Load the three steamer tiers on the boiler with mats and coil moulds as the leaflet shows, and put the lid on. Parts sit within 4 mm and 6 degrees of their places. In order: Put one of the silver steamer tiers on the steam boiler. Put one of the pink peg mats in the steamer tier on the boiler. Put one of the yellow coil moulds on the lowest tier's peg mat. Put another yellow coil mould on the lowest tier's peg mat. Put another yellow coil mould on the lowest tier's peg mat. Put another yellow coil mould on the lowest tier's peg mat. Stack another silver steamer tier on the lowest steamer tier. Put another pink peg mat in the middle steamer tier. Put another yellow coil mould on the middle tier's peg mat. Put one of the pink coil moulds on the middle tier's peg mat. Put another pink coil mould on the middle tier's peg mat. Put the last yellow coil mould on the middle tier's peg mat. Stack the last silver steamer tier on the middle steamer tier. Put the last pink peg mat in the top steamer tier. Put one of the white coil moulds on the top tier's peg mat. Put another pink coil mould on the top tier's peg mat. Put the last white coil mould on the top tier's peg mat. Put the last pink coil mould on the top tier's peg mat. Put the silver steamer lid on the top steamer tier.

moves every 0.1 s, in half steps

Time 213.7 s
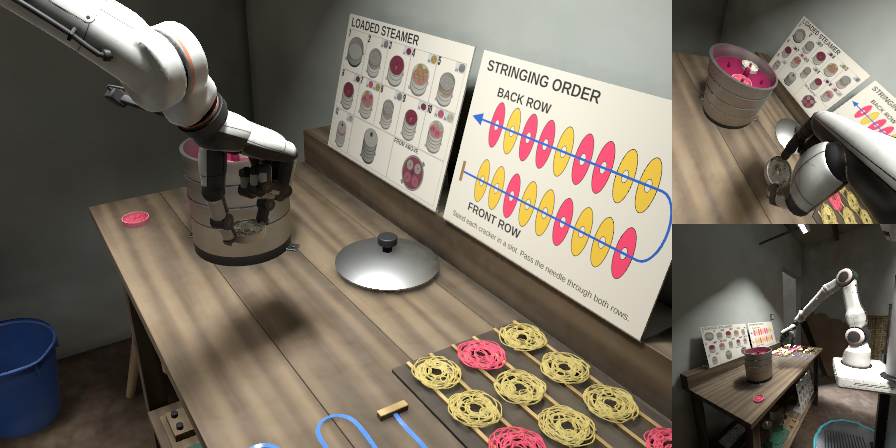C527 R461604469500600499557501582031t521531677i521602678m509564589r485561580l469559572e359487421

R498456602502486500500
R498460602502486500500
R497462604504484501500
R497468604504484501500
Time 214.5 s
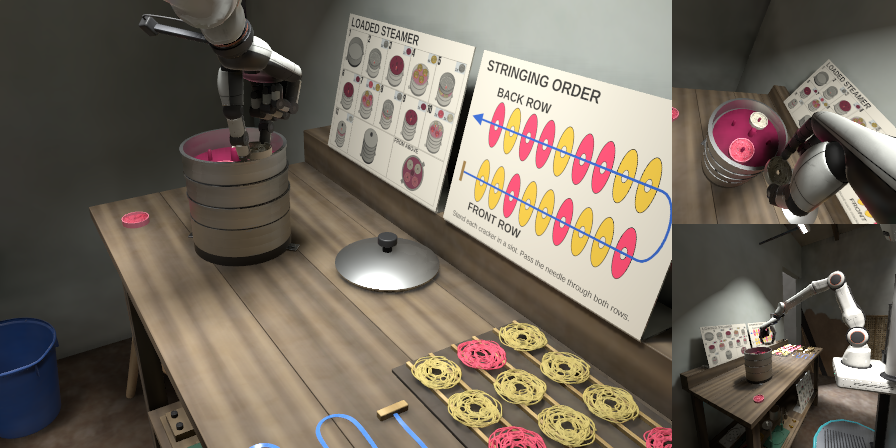C527 R460590515500600499537501593031t521531677i521602678m509564589r485561580l469559572e368491433

R498500600502486498500
R498512581504488501500
R497526553504492501500
R499534524504496499500
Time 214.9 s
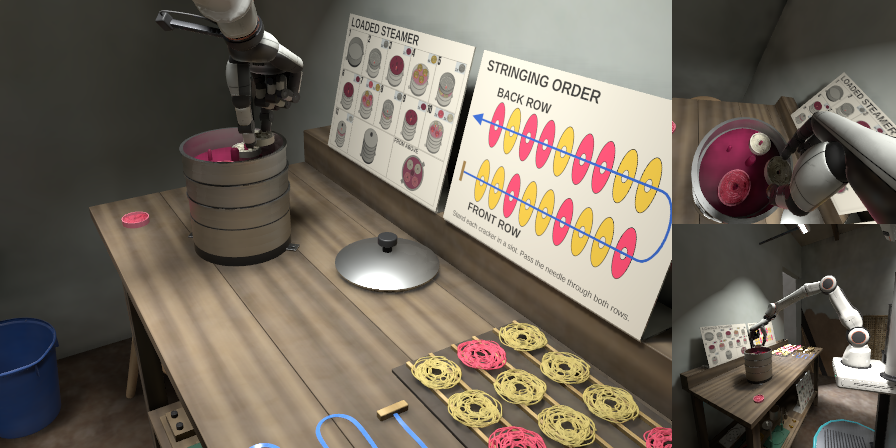C527 R459593532499600499529501596031t521531677i521602678m509564589r485561580l469559572e375496442

R501534506
R500520498
hold
R498498498
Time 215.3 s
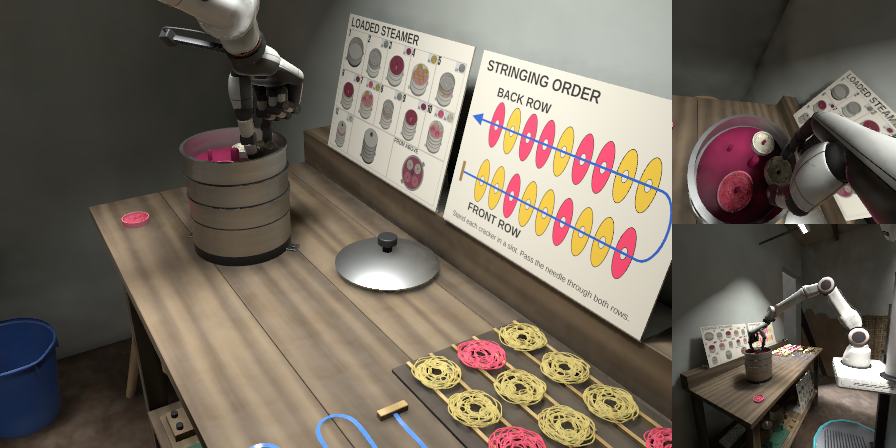C527 R459598534500600500528500596031t521531677i521602678m509564589r485561580l469559572e377497443

hold
R500500498500498500500
hold
hold
